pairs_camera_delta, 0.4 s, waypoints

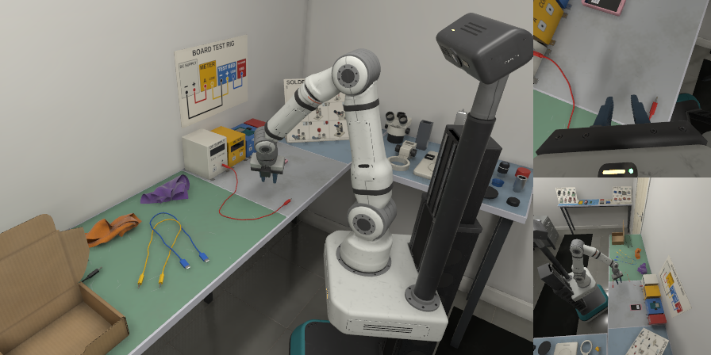R 9 5 1391, 6 55 83, 98 12 -15, 31. Base. Camera 800, 2 -86 -51

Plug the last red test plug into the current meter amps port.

position x=+50 y=+43 z=-31 rotation rx=-1.1 ry=+19.3 rz=+11.1
